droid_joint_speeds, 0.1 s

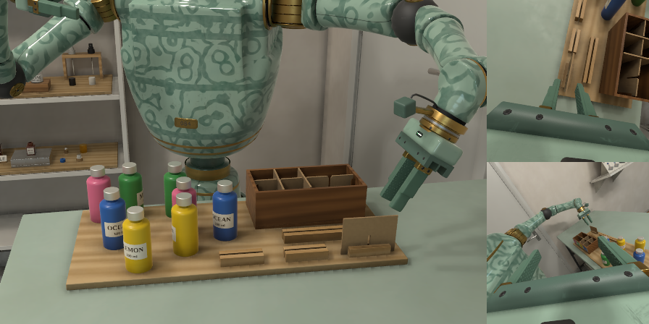R joints 54 30 -12 119 -97 91 -38, 413 -85 1226, -2 98 -18, 98 -2 -19, 110. L joints 101 64 -108 53 -76 88 -111, 548 505 961, 20 -44 -87, -91 -41 -1, 30. Torso joints 315. Base. Camera 1441 506 1370, -89 -25 -38, -27 96 1

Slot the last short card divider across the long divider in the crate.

[0.00, 0.00, 0.00, -0.01, 0.00, 0.00, -0.01, 0.00, -0.21, -0.04, 0.06, 0.03, 0.10, -0.22, 0.07, 0.73, 0.000, 0.000, 0.000, 0.00]
